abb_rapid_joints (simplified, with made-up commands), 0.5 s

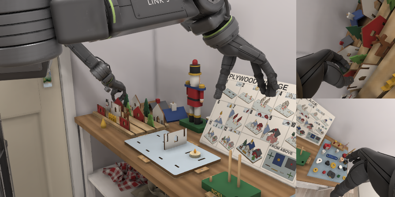R joints 66 84 -61 110 72 -63 29, 500 -400 1117, 0 0 -100, 100 0 0, 81, tips 13 -10 103, 18 89 104, 3 90 105, -11 90 102, -24 88 86. L joints -6 87 -44 107 4 -51 80, 354 541 864, -11 44 -89, -96 -29 -3, 20, tips 13 -23 105, 20 -56 106, 6 -55 106, -8 -34 55, -18 -33 50. Torso joints 816. Base. Camera 203 -954 1280, 19 94 -27, 98 -21 -4
T_ROB_R: MoveAbsJ [66.1,84.0,-60.9,110.5,72.5,-62.8,29.2], v10, fine, tool0;
T_ROB_R: g_MoveTo 80.6;
T_ROB_R: Set_thumb [12.5,-10.4,103.3];
T_ROB_R: Set_index [17.7,89.0,104.3];
T_ROB_R: Set_middle [3.3,89.6,105.3];
T_ROB_R: Set_ring [-10.5,89.9,102.2];
T_ROB_R: Set_little [-23.7,87.8,85.8];
T_ROB_L: MoveAbsJ [-5.6,87.3,-43.7,107.5,4.5,-51.3,80.4], v10, fine, tool0;
T_ROB_L: g_MoveTo 19.8;
T_ROB_L: Set_thumb [12.8,-23.1,104.5];
T_ROB_L: Set_index [19.8,-55.8,105.7];
T_ROB_L: Set_middle [5.5,-55.2,105.8];
T_ROB_L: Set_ring [-8.4,-33.9,55.3];
T_ROB_L: Set_little [-18.1,-33.0,49.9];
Set_torso [815.6];
Set_base [0.0,0.0,0.0];

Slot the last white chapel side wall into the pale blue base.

T_ROB_L: MoveAbsJ [-5.9,85.6,-43.9,104.4,4.0,-52.2,81.3], v40, fine, tool0;
T_ROB_L: g_MoveTo 19.7;
T_ROB_L: Set_thumb [12.8,-23.2,104.5];
T_ROB_L: Set_middle [5.5,-55.1,105.8];
T_ROB_L: Set_ring [-8.4,-34.0,54.9];
T_ROB_L: Set_little [-18.3,-33.3,49.3];
